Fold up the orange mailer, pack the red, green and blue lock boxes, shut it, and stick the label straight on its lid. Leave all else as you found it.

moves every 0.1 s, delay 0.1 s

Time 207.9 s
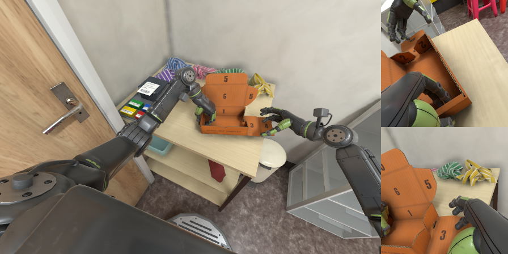C551 R570608345426565517522500597096t515497624i521621615m504614621r488585622l472607600e609594238 L513624359488598487403492522014t515469624i524440625m506439625r490458556l479459553e451596319

R490490498498499490500t500491498i500498501m500499500r500527497l500502498 Lt500496499i500503499m500501499r500501503
R484493502498500490500t500498499i500494503m500495502r500526498l499500500 Lm500502499
R478493506498500489500t500511500i500491506m500491504r500496499l500491505 Li500502500m500501500
R475493509497500489500t500516501i500490507m500489504r500485501
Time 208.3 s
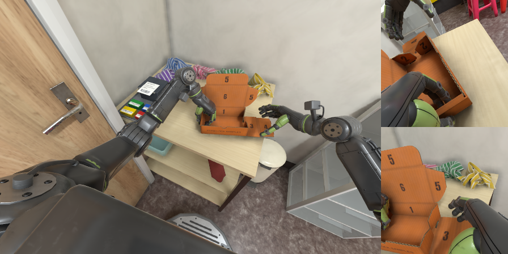C551 R565605345437576515522499598096t515495624i521615618m504610623r488604621l472605601e609591243 L513624359489599487403492522013t515469624i524441624m506440624r490458557l479460554e451596319

R473494511497500489500t500514501i500490507m500490503r500489501
R472496511498500489500t500505500i500488505m500490501r500495500l500497502 Lt500497500
R473497511498499489500t500503500i500486503m500487500r500495500 Lt500498500i499500500r500501503
R474498511498500489500t500502500i500487501m500488500l500498501 Lt500499500m500499500r500501504l500500501
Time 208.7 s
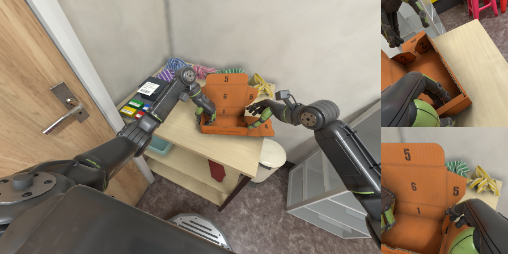C551 R553604350451586511521500598074t515508624i521599626m504595625r488589622l472598606e604589256 L513624359489599487403492522013t515469624i523441625m506440625r490458557l479460554e451596319

R476502510498500489500t500503500i500491499m500488500r500495500l500491504 Li500499500r500501505l500500502
R476507509498500490500t500502500i500491499m500495500l500491503 Lt500499500
R477513509498500490500t500499500i500496500m500499500r500499500l500492502 Lt500499500r500501505l501501502
R480518508498500490500t500504500i500499500m500499500r500499500l500495501 Lr500501505
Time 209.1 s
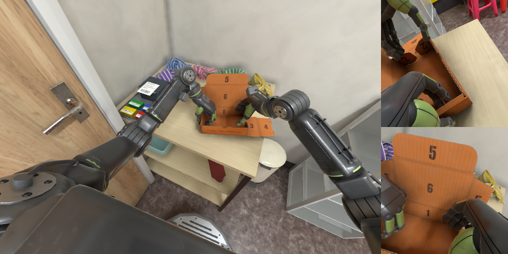C551 R544607355465593508522500598061t515510624i521587625m504585625r488584622l472588609e596588266 L514623359489599487403492522015t515469625i523439625m506439625r490459559l478460556e451596319

R484522506498500490500t500501500i500496500m500498500 Lt500499500r500501505l500500502
R489522503498500492500t500502500i500498500m500499500e489501508
R494518500499500496500t500506500i500494500m500497500 Lr500501504l500500501
R497513499500500498500t500505500i500496500m500498500
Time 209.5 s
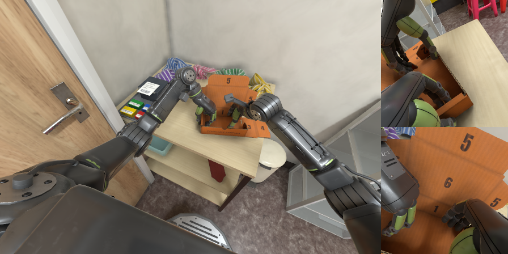C551 R539617357476597506522500598055t515514625i521584625m504584625r488584622l472586610e591589270 L514624359489599487403492522017t516471625i524440625m506439625r490459561l478461558e451596318

R499508498t500499500i500499500m500501500r500502500l500502500
R499504497t500487500i500509500m500508500r500508500l501505499
Rt500484500i500511500m500510500r500509500l501506498
Rt499483499r499508500l501506498
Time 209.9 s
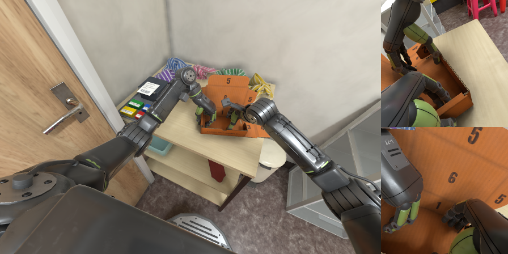C551 R539619356476597506522500598064t516511625i521590626m504590625r488591622l472589609e591590269 L514624359488598487403491522018t516472625i524439625m506439625r490459563l478461558e451596318

R500500498t498485499r499505500l501506498
Rt498486498l501505498
Rt498487498l501507497
Rt497488498r498500500l501508497
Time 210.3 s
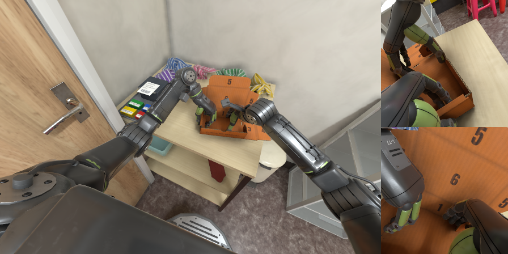C551 R539619356476597506522500598075t517503625i521593625m504593625r489596622l472590609e591590269 L514624358488598487403491522018t516473625i524439625m506439625r490459564l478461558e452596318

Rt496489498r498499500l501508497
Rt496489497r497498500l501509496
Rt497493498r498500500l501507497
Rt498502500i500497500m500499500r499499500l500504499
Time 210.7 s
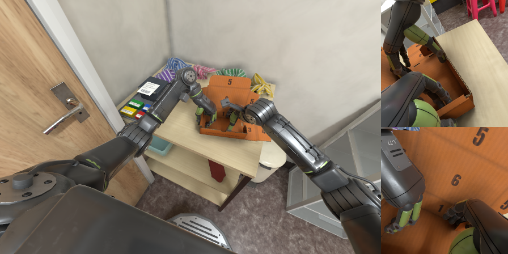C551 R539619356476597506522500598076t516502625i521593625m504593625r489599621l472592608e591590269 L514624358488598487403491523018t516473625i524439625m506439625r490459564l478461558e452596318

Rt499508501i500495501m500497500r499497501l500503499
Rt499508500i500495500
Rt499503500i500498500m500499500
Rt499498500i500501500m500501500r499499500
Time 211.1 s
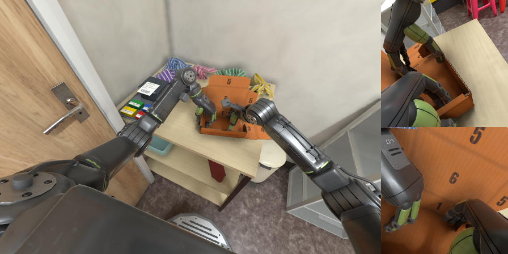C551 R539619356477597506522500598063t516510625i521587626m504590625r489597622l471593608e591590269 L514624359488598487403491522018t516473625i524439625m506439625r490459564l478461558e451596318

Rt499495500i500503500r499500500
Rt499501499i500496500m500495500l501493501
R497499500t500506499i500492500m500493500r499499500
R496498501500498500500t500507499
R499496503500494500500t500508499i500493499m500494499r500498500
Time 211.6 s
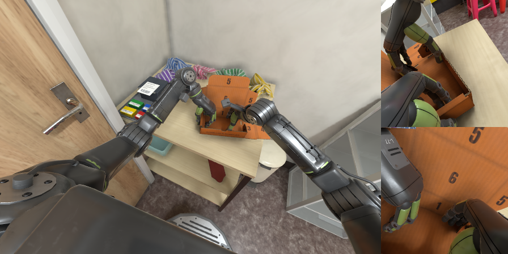C551 R538619356477597505522500598056t516513625i521583626m504585625r488596622l472586609e590590270 L513624359488598487403491522018t516473625i524440625m506439625r490459564l478461558e451597318

R503493504500492500500t499497500i500501500m500498500r500488500
R503489502501494501500r500488500
R501492500i500503500
R500496499500500500500r500496500 Li500500501
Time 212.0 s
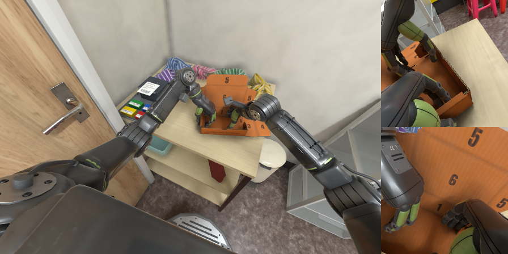C551 R539616357476597504513499599055t515512625i521583626m504583625r488586622l472585609e592588270 L513624359488598486403492522017t516472625i524440625m506439625r490460565l478461558e451597318

Rt500499500r500497500l501501500 Lm500499501
Rr500497500 Lt499497499
Rr500497500l502502500 Li500501499
L500499499
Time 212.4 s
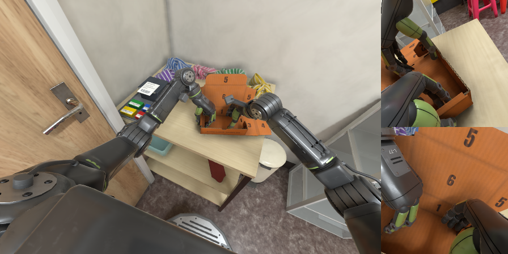C551 R539616357476597503513500599056t515511625i521583625m504583625r488585622l471584610e592588270 L513624359489598486403492522017t515472625i524439626m506439625r490460565l478461558e451597318

Rr499497500
Rl502503499
Rr499496500
hold
R500497499l503503499
